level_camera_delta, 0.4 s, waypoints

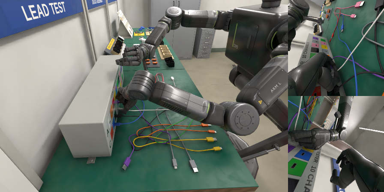R -110 224 557, -88 -2 -48, 47 -22 -85, 10, tips 18 29 106, 17 65 108, 6 44 74, -10 40 66, -21 39 60. L -94 405 490, -48 88 -2, 3 0 -100, 0, tips 17 -39 108, 19 -51 109, 7 -45 65, -10 -42 58, -22 -41 52. Base. Camera 431, -1 56 83, 100 2 0

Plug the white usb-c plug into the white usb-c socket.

R500500500500500500499t500500500i500500499m500500500l500500500 L497495500500500505500t500493497i501506496m500500499r500499499l500500500 B500500500
